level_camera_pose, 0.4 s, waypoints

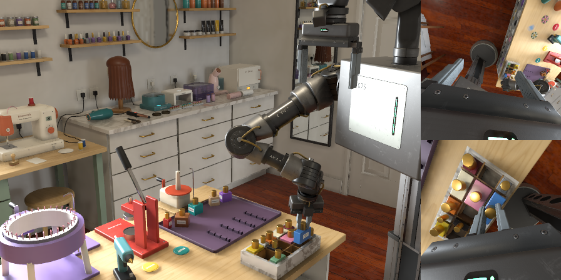R 327 757 1478, -1 96 26, 100 0 4, 21. L 253 157 989, 0 100 0, -74 0 68, 110. Base. Camera 881, 0 28 96, 100 1 0
R582689619499596526600500504021 L563539497500600500426500568110 B500500500

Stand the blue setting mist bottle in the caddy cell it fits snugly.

R582697619499597526600500503000
